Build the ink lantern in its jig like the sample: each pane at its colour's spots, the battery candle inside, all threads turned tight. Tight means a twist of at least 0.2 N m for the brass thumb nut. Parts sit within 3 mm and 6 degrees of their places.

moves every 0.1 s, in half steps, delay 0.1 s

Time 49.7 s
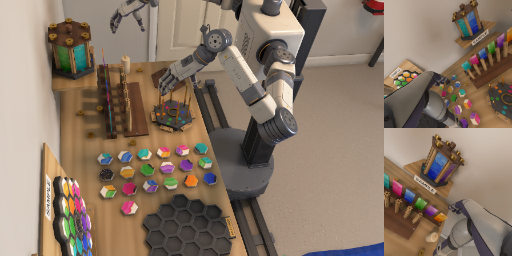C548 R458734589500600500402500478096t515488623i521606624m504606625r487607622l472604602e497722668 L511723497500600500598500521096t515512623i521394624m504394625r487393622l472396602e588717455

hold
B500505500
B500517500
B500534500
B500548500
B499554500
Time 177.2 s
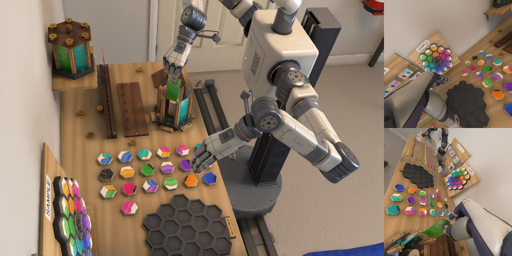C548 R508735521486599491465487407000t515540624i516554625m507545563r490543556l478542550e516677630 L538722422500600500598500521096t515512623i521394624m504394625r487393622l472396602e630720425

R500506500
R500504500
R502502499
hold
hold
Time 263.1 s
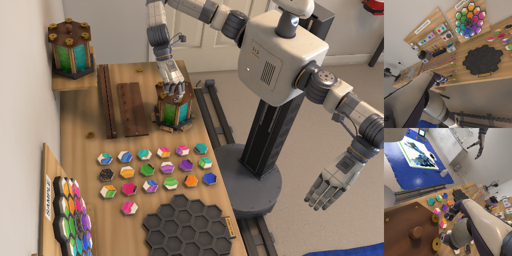C548 R506751518493599490563497423036t515521624i524572625m507572625r490540566l478539560e486704621 L614722402500600500577500564096t515512623i521394624m504394625r487393622l472396602e694720447

R420516477501576497500e505478496
R423522478501578497500e503476486
R426528479501576497500e501476476
R426534479501576497500
R426538481501576497500
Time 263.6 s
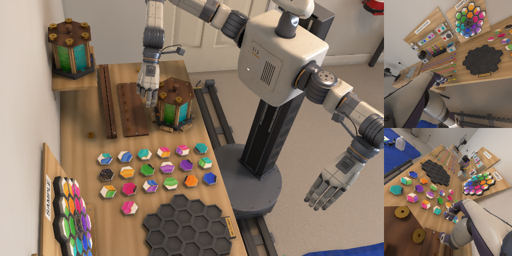C548 R485755512492600498496498400036t515521624i524572625m507572625r490540566l478539560e487698619 L614722402500600500577500564096t515512623i521394624m504394625r487393622l472396602e694720447

R424542482501578497500
R425548484499578498500
R423550485499576498500e491500433
R421554483499576496500e492506428
R417552480499576496500e491514422
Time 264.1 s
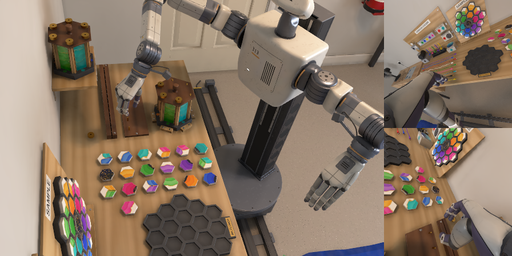C548 R466766508496600502436499423036t515521624i524572625m507572625r490540566l478539560e486697607 L614722402500600500577500564096t515512623i521394624m504394625r487393622l472396602e694720447

R413558480497578499500e492526413
R411558481497576499500e495532410
R411562481497570499500e499542408
R414558482497560499500e503546413
R427550483500548500500
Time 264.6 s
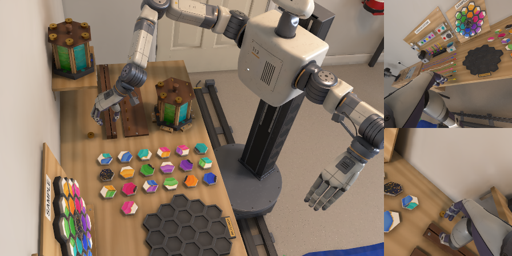C548 R445779503500600501403500476036t515521624i524572625m507572625r490540566l478539560e484703586 L614723402500600500577500564096t515512623i521394624m504394625r487393622l472396602e694720447

R441540486500534500500
R460528492500522500500
R474518495498512501500
R487508499499506503500
R495504498
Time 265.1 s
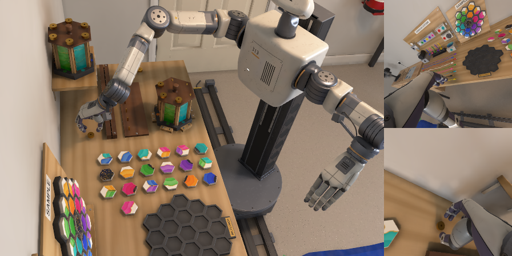C548 R432788500501600500400501504036t515521624i524572625m507572625r490540566l478539560e486712573 L614723402500600500577500564096t515512623i521394624m504394625r487393622l472396602e694720447

hold
hold
hold
R501510502
R501520502
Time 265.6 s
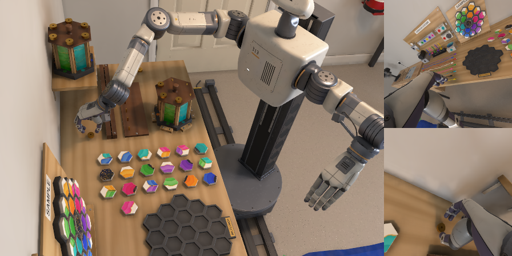C548 R431789500500600500400500505036t515521624i524572625m507572625r490540566l478539560e486713572 L614722402500600500577500564096t515512623i521394624m504394625r487393622l472396602e694720447

R501530502
R500530500
R500524500
R500518500t500504500i500495500m500495500
Rt500511500i500489500m500489500
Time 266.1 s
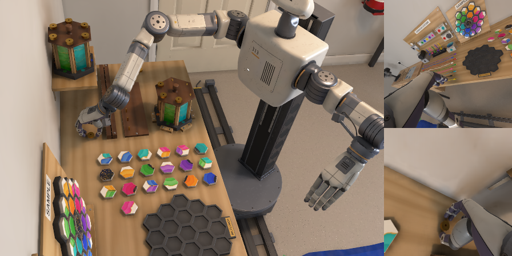C548 R431795500500600500400500505036t515521624i524572625m507572625r490540566l478539560e486716571 L614723402500600500577500564096t515512623i521394624m504394625r487393622l472396602e694720447

hold
Rt500502500i500499500m500499500l501500499
Rt501506499i500499499m499499499r500500498l501500498
Rt501510498i499497499m499497498r500500497l501500497
R500498500t501509498i499496499
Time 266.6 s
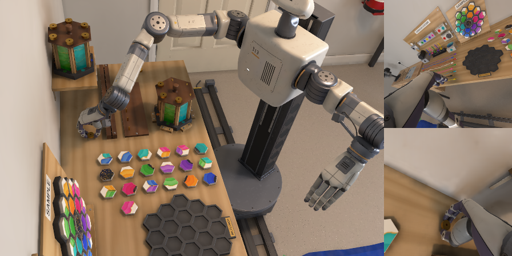C548 R431796500500600500400500505020t515529624i524565625m506565625r490540565l479539559e486717571 L614722402500600500577500564096t515512623i521394624m504394625r487393622l472396602e694720447

R500488500t500509498i499495499m500494498r500500497l501500497
R503474501502496499500i499494498m500493498r500500497
R513452501502476499500l501500498e495462532
R529438504500454500500i500495499r500500497l500500498e491446559
R553428510500434500500t500510497m500495498l500500498
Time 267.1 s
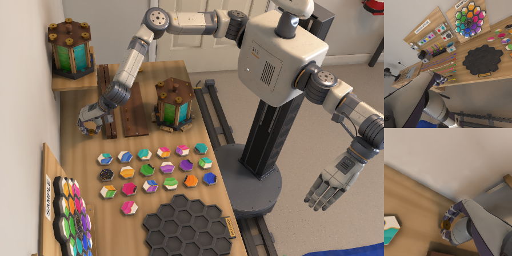C548 R433789500500600501400500495018t515530624i523563625m506564625r490540561l479539555e485714573 L614723402500600500577500564096t515512623i521394624m504394625r487393622l472396602e694720447

R573428517499422498500
R583430526499414498500r500501498l500501498
R586432535499412498500e502470621
R582434546499410498500e509478617
R579434555499410498500r500501498l500501499
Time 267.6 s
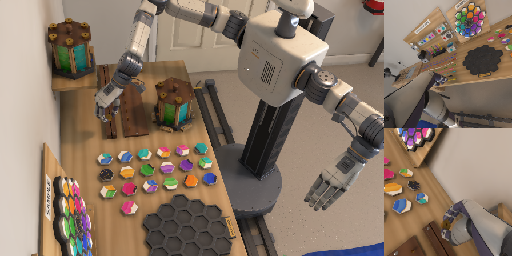C548 R451772506500600500426500433018t515531624i524563625m506564625r490541558l479540552e484703599 L614722402500600500577500564096t515512623i521394624m504394625r487393622l472396602e694720447

R572438564499410498500
R570442570499410498500
R567446573499412498500r499502499l500501499
R570450576499410498500
R574458576501410497500e516520554
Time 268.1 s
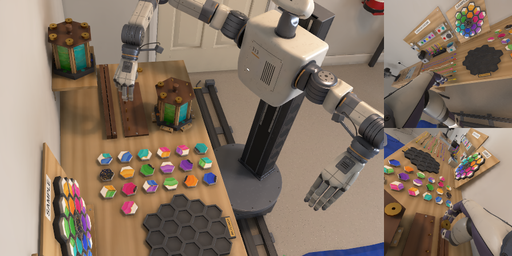C548 R467759521499600500486500401018t515531624i524563625m506564625r490542556l478541551e487705624 L614722402500600500577500564096t515512623i521394624m504394625r487393622l472396602e694720447

R580466574501410497500e513516540
R587474569501414497500e511510528
R591482568501416497500e509510524
R593490563501426497500e509510522
R588496556501436497500e507510519
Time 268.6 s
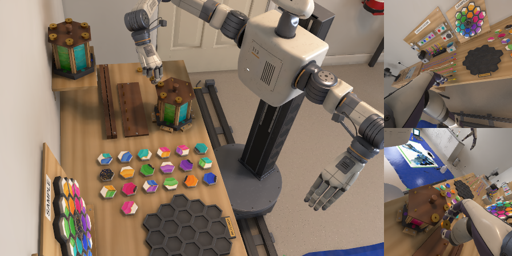C548 R489750540499600499562500421018t515531624i524563625m506564625r490543556l478542551e491709635 L614722402500600500577500564096t515512623i521394624m504394625r487393622l472396602e694720447

R577502545503452497500e506504510
R561504536503464497500
R544502524502478499500
R527500515502486499500
R514500508
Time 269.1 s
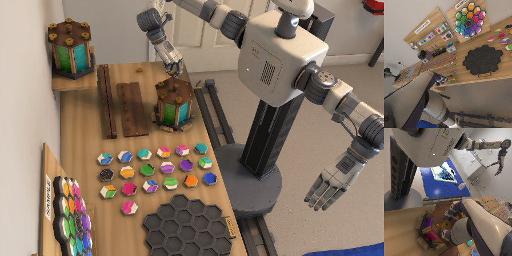C548 R505750549499600500584500446018t515531624i524563625m506564625r490543556l478542551e493711639 L614722402500600500577500564096t515512623i521394624m504394625r487393622l472396602e693720447

hold
hold
hold
hold
R501510502
R501520504
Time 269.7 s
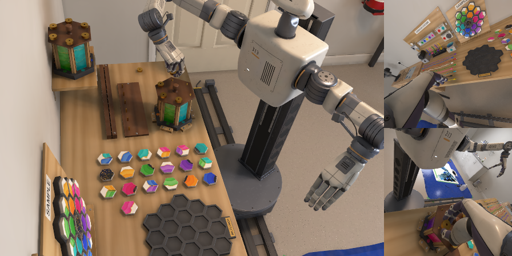C548 R506750550500600501585500447018t515531624i524563625m506564625r490543556l478542551e493711639 L614722402500600500577500564096t515512623i521394624m504394625r487393622l472396602e693720447

R500526504
R500524504
R500518500
R501510497
R500506496
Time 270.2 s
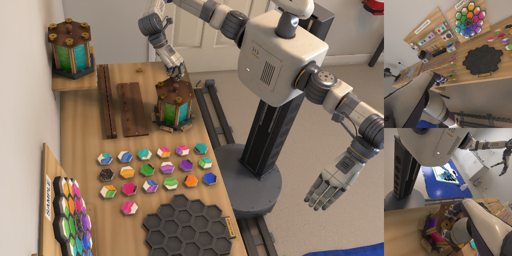C548 R506756551500600501585500447018t515531624i524563625m506564625r490543556l478542551e493713640 L614722402500600500577500564096t515512623i521394624m504394625r487393622l472396602e693720447

R500506496
R499506498
R499506498i498495498
hold
hold
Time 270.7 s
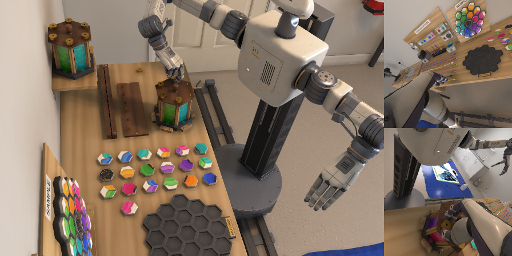C548 R506757550500600501585500447018t515530624i523563625m506564625r490543556l478542551e493713640 L614722402500600500577500564096t515512623i521394624m504394625r487393622l472396602e693720447

hold
R500502500
R500504500t501507498i500496499m500497499
Rt500503500i500499500m500499500
Rt500499500i500501500m500501500
